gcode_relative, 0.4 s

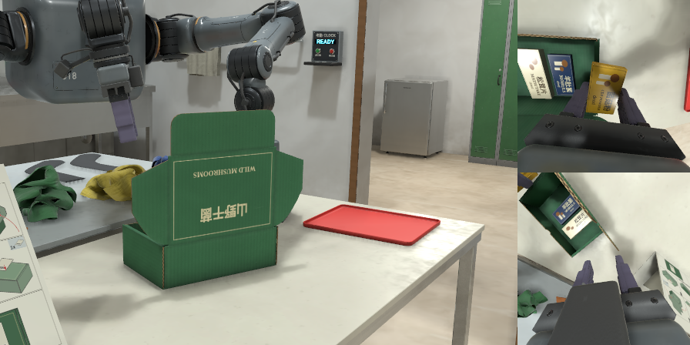R 541 -176 296, 11 17 -98, 84 -54 0, 43. L 513 156 131, 1 5 -100, 22 97 5, 53. Base. Camera 1584 -776 465, -74 65 -19, 65 76 3

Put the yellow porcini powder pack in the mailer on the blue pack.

T2 G91 G1 X4.7 Y-91.7 Z0.8 A-0.2 B0.1 C6.4 S50.3
